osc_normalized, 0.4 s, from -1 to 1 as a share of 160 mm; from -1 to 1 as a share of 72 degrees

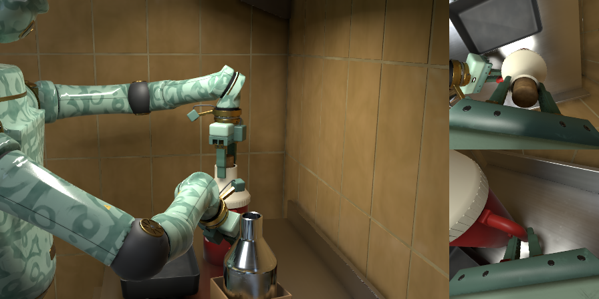R 556 41 78, 53 41 -74, 61 -79 0, 15. L 546 138 231, 0 1 -100, 56 83 0, 53. Base. Camera 303 -997 534, 20 96 -21, 98 -20 1

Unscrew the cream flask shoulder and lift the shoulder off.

[0.000, 0.000, 0.000, 0.000, 0.000, 0.000, 1.00, -0.002, -0.001, 0.034, -0.001, -0.007, 0.675, 0.22, 0.000, 0.000, 0.000]
